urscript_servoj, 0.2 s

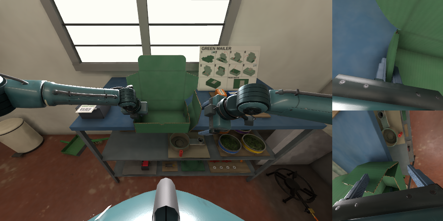R joints 94 59 -94 130 68 -63 170, 444 -148 918, 49 29 -82, -87 13 -47, 100. L joints 99 34 -113 103 59 -61 81, 559 138 847, 54 1 -84, 0 -100 -1, 9. Torso joints 309. Base. Head 0 40. Camera 112 0 1247, 77 0 -64, 0 -100 0
servoj([1.6489, 1.0349, -1.6400, 2.2677, 1.1823, -1.0929, 2.9692]) # right
rq_move(24) # right
servoj([1.7312, 0.5957, -1.9782, 1.7890, 1.0378, -1.0724, 1.4064]) # left
rq_move(233) # left
set_torso([0.309])
set_base([0.000, 0.000, 0.0000])
set_head([-0.0007, 0.6997])

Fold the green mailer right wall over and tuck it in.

servoj([1.4697, 0.8491, -1.4518, 2.2077, 1.0133, -1.3098, 3.0011]) # right
servoj([1.7186, 0.5885, -2.0000, 1.7854, 1.0114, -1.0511, 1.4274]) # left
rq_move(237) # left
set_torso([0.308])
set_base([0.000, 0.000, -0.0001])
